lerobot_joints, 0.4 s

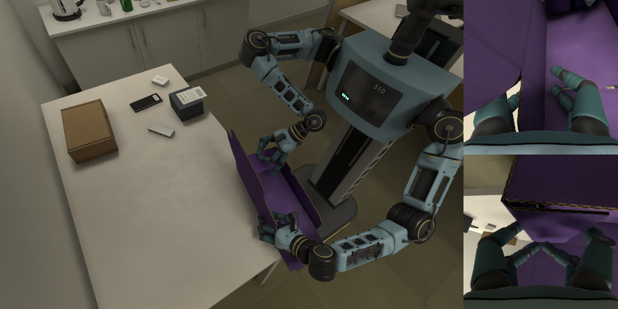R joints 98 20 -112 126 50 -98 27, 430 -80 888, 65 -25 -72, 20 97 -16, 83, tips 19 -31 131, 19 69 129, -19 9 126, -19 -8 126. L joints 34 28 -25 74 92 -79 -4, 543 110 836, 5 -85 -53, -95 12 -28, 29, tips 19 23 131, 19 -23 131, -19 -23 131, -19 25 133. Torso joints 638. Base. Camera 826 299 1618, -34 -49 -80, -84 54 3
{"right_j1.pos": 98.3, "right_j2.pos": 20.0, "right_j3.pos": -112.4, "right_j4.pos": 126.3, "right_j5.pos": 50.4, "right_j6.pos": -98.3, "right_j7.pos": 27.4, "right_grip.pos": 74, "right_thumb_x.pos": 18.7, "right_thumb_y.pos": -30.7, "right_thumb_z.pos": 130.8, "right_index_x.pos": 18.6, "right_index_y.pos": 68.5, "right_index_z.pos": 129.3, "right_middle_x.pos": -18.6, "right_middle_y.pos": 8.5, "right_middle_z.pos": 125.6, "right_ring_x.pos": -18.6, "right_ring_y.pos": -8.4, "right_ring_z.pos": 125.5, "left_j1.pos": 34.4, "left_j2.pos": 27.8, "left_j3.pos": -25.4, "left_j4.pos": 74.0, "left_j5.pos": 91.9, "left_j6.pos": -79.5, "left_j7.pos": -3.5, "left_grip.pos": 26, "left_thumb_x.pos": 18.6, "left_thumb_y.pos": 22.6, "left_thumb_z.pos": 131.1, "left_index_x.pos": 18.6, "left_index_y.pos": -22.8, "left_index_z.pos": 131.1, "left_middle_x.pos": -18.6, "left_middle_y.pos": -22.8, "left_middle_z.pos": 131.3, "left_ring_x.pos": -18.6, "left_ring_y.pos": 25.3, "left_ring_z.pos": 132.6, "t1.pos": 638.3, "forward.pos": 0.0, "left.pos": 0.0, "turn_left.pos": 0.0}

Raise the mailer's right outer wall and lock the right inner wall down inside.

{"right_j1.pos": 98.3, "right_j2.pos": 19.6, "right_j3.pos": -112.3, "right_j4.pos": 125.9, "right_j5.pos": 50.6, "right_j6.pos": -98.5, "right_j7.pos": 27.1, "right_grip.pos": 57, "right_thumb_x.pos": 18.9, "right_thumb_y.pos": -15.5, "right_thumb_z.pos": 127.8, "right_index_x.pos": 18.6, "right_index_y.pos": 39.9, "right_index_z.pos": 136.4, "right_middle_x.pos": -18.6, "right_middle_y.pos": -0.7, "right_middle_z.pos": 123.3, "right_ring_x.pos": -18.6, "right_ring_y.pos": 0.8, "right_ring_z.pos": 123.3, "left_j1.pos": 33.5, "left_j2.pos": 27.6, "left_j3.pos": -25.4, "left_j4.pos": 74.1, "left_j5.pos": 91.6, "left_j6.pos": -78.7, "left_j7.pos": -4.0, "left_grip.pos": 26, "left_thumb_x.pos": 18.6, "left_thumb_y.pos": 22.9, "left_thumb_z.pos": 131.2, "left_index_x.pos": 18.6, "left_index_y.pos": -22.4, "left_index_z.pos": 131.0, "left_middle_x.pos": -18.6, "left_middle_y.pos": -23.4, "left_middle_z.pos": 131.4, "left_ring_x.pos": -18.6, "left_ring_y.pos": 50.3, "left_ring_z.pos": 132.6, "t1.pos": 638.7, "forward.pos": -0.1, "left.pos": 0.1, "turn_left.pos": 0.0}
